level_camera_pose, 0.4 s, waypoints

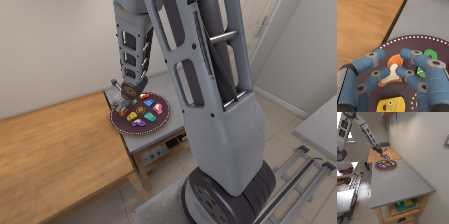R -255 451 492, -53 76 38, 56 -2 83, 23, tips 18 -20 147, 18 20 147, -18 12 147, -18 -12 147. Camera 517, 0 72 70, 100 0 0
R436613373447576538556498583023t500500500i500500500m500500500r500500500

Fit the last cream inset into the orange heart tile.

R436615373447576538556498583023m500491496r500509496
